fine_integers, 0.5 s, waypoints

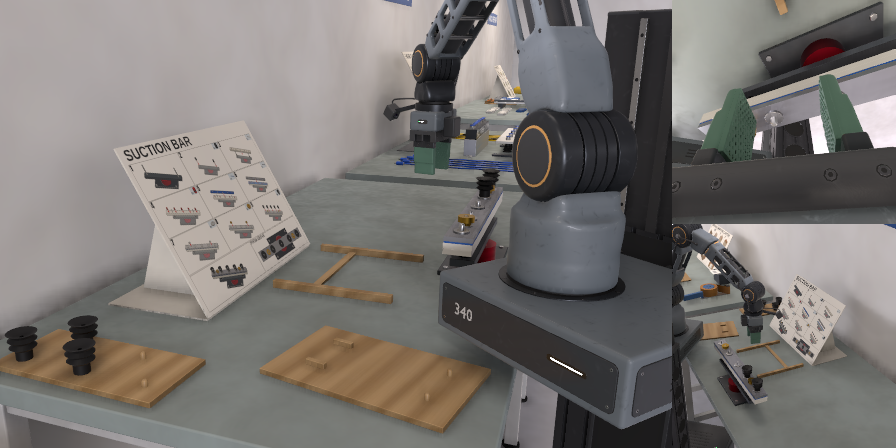R -42 -413 199, -1 0 -100, -88 -47 1, 54. Base. Camera 711 551 416, -47 -84 -27, -87 49 0
-4177,-41291,19899,26877,-16151,-55,5363,0,0,0

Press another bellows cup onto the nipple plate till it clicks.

15543,-37421,16965,27435,-15029,492,5363,11,-2,-5
